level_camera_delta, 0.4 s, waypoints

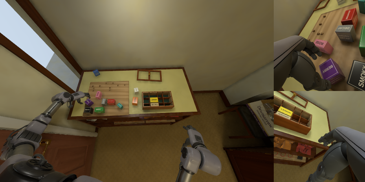R 318 680 23, 0 100 0, 34 0 94, 96, tips 15 -12 123, 26 105 124, 5 106 125, -16 106 122, -40 102 103. L -495 823 341, 0 100 0, -63 0 -77, 66, tips 15 -7 125, 24 -87 126, 5 -88 125, -11 -40 66, -27 -37 59. Base. Camera 1783, 0 88 47, 100 0 0

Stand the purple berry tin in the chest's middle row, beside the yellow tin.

R500500500500500500500t500500500 L505524501500500500499t500499500i500500500m500501500r500500500l500500500 B500500500
